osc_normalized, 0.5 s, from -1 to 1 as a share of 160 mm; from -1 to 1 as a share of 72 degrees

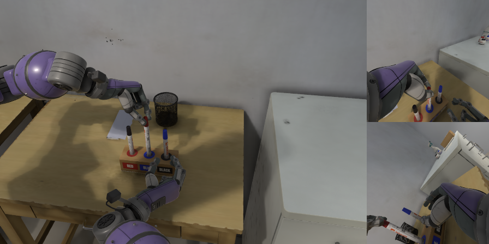R 549 48 841, 54 84 0, 84 -54 -5, 25, tips 15 27 124, 24 67 126, 6 66 125, -10 40 67. L 544 134 933, 24 -46 -86, -89 -46 0, 0, tips 15 -36 125, 16 -58 126, 7 -45 65, -10 -42 58. Base. Camera 280 -439 1428, 43 64 -63, 83 -56 0

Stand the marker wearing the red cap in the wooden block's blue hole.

[0.000, 0.000, 0.000, 0.000, 0.000, 0.000, 0.48, 0.000, 0.000, 0.000, 0.000, 0.000, 0.000, 0.000, 0.000, 0.000, 0.000, 0.000, 0.000, 0.002, 0.001, -0.090, 0.000, 0.000, 0.000, 1.00, 0.000, 0.000, 0.000, 0.000, 0.000, 0.000, 0.000, 0.000, 0.000, 0.000, 0.000, 0.000, 0.000, 0.000, 0.000]
